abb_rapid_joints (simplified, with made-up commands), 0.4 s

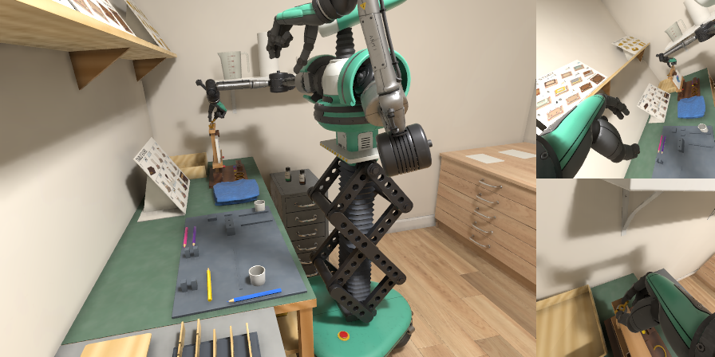R joints 87 73 -83 71 46 -96 143, 479 -670 1069, 40 -30 -86, -72 -69 -9, 6, tips 15 32 124, 16 63 126, 6 44 75, -10 40 66, -21 39 60. L joints 29 58 41 121 117 -99 -8, 300 303 1326, 30 -40 -87, -51 71 -50, 57, tips 15 -11 124, 23 -83 126, 6 -82 126, -10 -40 66, -21 -39 59. Torso joints 323. Base. Camera 488 1038 1315, -16 -93 -34, -98 19 -8
T_ROB_R: MoveAbsJ [86.9,72.7,-82.6,71.4,46.3,-96.0,143.4], v10, fine, tool0;
T_ROB_R: g_MoveTo 6.2;
T_ROB_R: Set_thumb [15.5,32.0,124.3];
T_ROB_R: Set_index [15.6,62.6,126.1];
T_ROB_R: Set_middle [6.4,43.7,74.6];
T_ROB_R: Set_ring [-9.6,40.0,65.6];
T_ROB_R: Set_little [-21.4,39.5,59.5];
T_ROB_L: MoveAbsJ [29.2,57.5,41.1,120.8,116.7,-98.5,-7.8], v10, fine, tool0;
T_ROB_L: g_MoveTo 56.7;
T_ROB_L: Set_thumb [15.3,-10.8,124.5];
T_ROB_L: Set_index [23.4,-82.6,125.6];
T_ROB_L: Set_middle [6.0,-82.4,125.7];
T_ROB_L: Set_ring [-10.1,-40.1,66.0];
T_ROB_L: Set_little [-21.0,-39.5,59.3];
Set_torso [322.7];
Set_base [0.0,0.0,0.0];

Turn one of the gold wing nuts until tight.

T_ROB_R: MoveAbsJ [88.8,67.0,-84.0,63.4,46.4,-101.8,150.4], v80, fine, tool0;
T_ROB_R: g_MoveTo 4.2;
T_ROB_R: Set_thumb [16.4,33.0,123.6];
T_ROB_R: Set_index [15.4,62.1,126.0];
T_ROB_R: Set_middle [6.3,43.6,74.8];
T_ROB_R: Set_ring [-10.1,40.0,65.8];
T_ROB_R: Set_little [-21.5,39.5,59.9];
T_ROB_L: MoveAbsJ [29.4,57.8,41.5,121.1,117.1,-98.6,-7.3], v20, fine, tool0;
T_ROB_L: Set_thumb [15.3,-11.4,124.5];
T_ROB_L: Set_ring [-10.1,-40.1,65.6];
T_ROB_L: Set_little [-21.1,-39.5,59.0];
Set_torso [321.3];
